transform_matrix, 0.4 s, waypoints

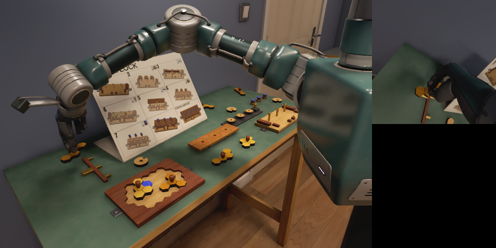R 675 -177 103, 1 1 -100, 58 -81 0, 8, tips 15 35 124, 24 55 126, 6 60 125, -10 41 64, -21 39 58. Base. Camera 328 431 461, 4 -90 -44, -100 -3 -3
matrix: 0.813 0.582 0.011 0.675 0.582 -0.813 0.006 -0.177 0.013 0.001 -1.000 0.103; gripper: 0.008; thumb: 0.015 0.035 0.124; index: 0.024 0.055 0.126; middle: 0.006 0.060 0.125; ring: -0.010 0.041 0.064; little: -0.021 0.039 0.058
base: 0.000 0.000 0.000

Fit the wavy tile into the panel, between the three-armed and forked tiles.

matrix: 0.880 0.474 0.004 0.537 0.474 -0.880 0.008 -0.127 0.007 -0.005 -1.000 0.102; gripper: 0.005; thumb: 0.015 0.037 0.124; index: 0.024 0.055 0.125; middle: 0.006 0.059 0.124
